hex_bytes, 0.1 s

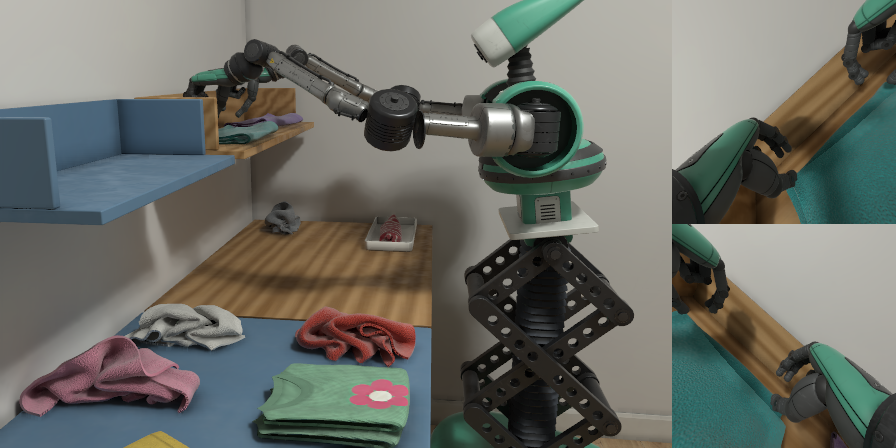R -274 94 1689, -40 91 -7, -91 -41 -11, 27, tips 15 26 124, 24 68 126, 6 68 125, -10 40 66, -21 39 60. L -311 98 1493, -37 91 16, 83 40 -38, 26, tips 15 -26 124, 23 -68 126, 6 -67 125, -10 -40 66, -22 -39 60. Base. Camera 511, 0 23 97, 100 0 0

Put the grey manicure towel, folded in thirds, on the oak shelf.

80480A7E57F77F57FDB9A8008008008008008008008008008008008008008008007FE7F47E78257FC7FEBA7800800800800800800800800800800800800800800800800800800
